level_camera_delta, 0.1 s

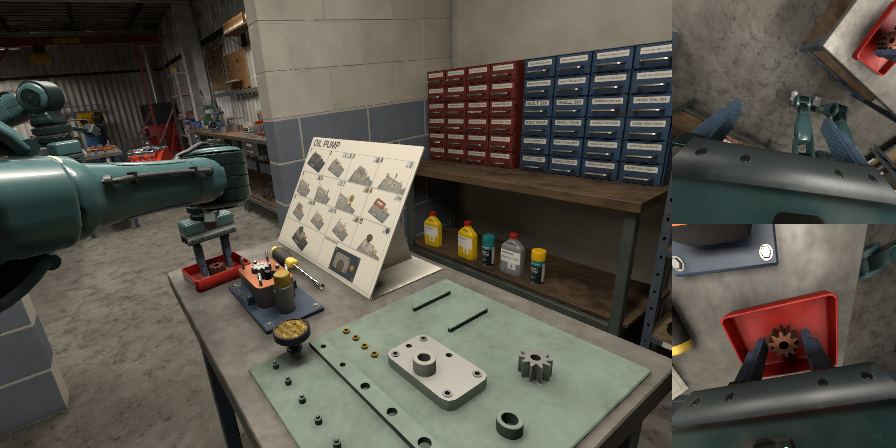R -313 354 813, 0 100 0, -77 0 -64, 48. L -586 163 815, 0 100 0, 82 0 -58, 110. Base. Camera 376, -3 33 94, 99 10 0

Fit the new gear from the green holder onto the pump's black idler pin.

R500498500500500500500 L500499500 B500500500
